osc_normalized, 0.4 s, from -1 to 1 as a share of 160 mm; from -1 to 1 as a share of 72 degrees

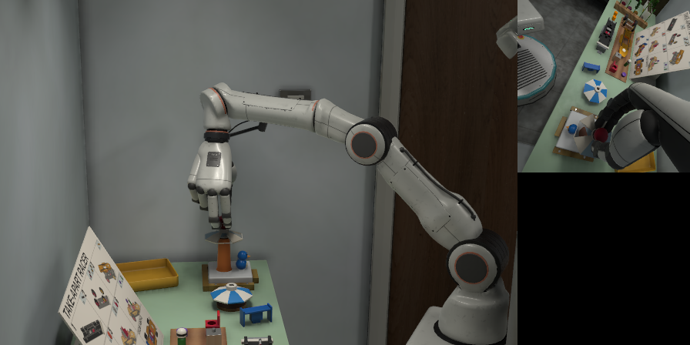R 699 0 935, 9 -32 -94, -27 90 -33, 26, tips 22 43 176, 34 89 178, 9 91 178, -14 60 80, -31 60 72. Camera -198 1708 1581, 41 -87 -26, -90 -43 1

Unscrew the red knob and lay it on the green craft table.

[0.004, 0.001, -0.001, -0.002, 0.006, -0.348, 0.46, 0.000, -0.030, 0.001, -0.005, 0.040, 0.001, 0.000, 0.037, 0.001, 0.003, -0.017, 0.039, -0.002, -0.010, 0.028]
